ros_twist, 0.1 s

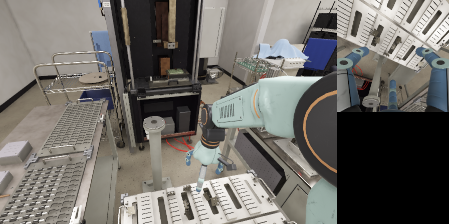R 411 -1 1032, -2 7 -100, -1 100 7, 114, tips 0 -66 147, 56 32 147, -56 32 147. Base. Camera 60 193 1550, 82 -16 -54, -19 -98 0

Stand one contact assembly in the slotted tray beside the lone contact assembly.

twist: {linear: {x: -0.010, y: 0.018, z: -0.044}, angular: {x: 0.16, y: 0.04, z: 0.02}}
gripper: {position: 0.099}
thumb: {thumb_x: 0.000, thumb_y: 0.040, thumb_z: -0.003}
index: {index_x: -0.046, index_y: -0.030, index_z: -0.003}
middle: {middle_x: 0.046, middle_y: -0.030, middle_z: -0.003}
cmd_vel: {linear: {x: 0.000, y: 0.000}, angular: {z: 0.00}}
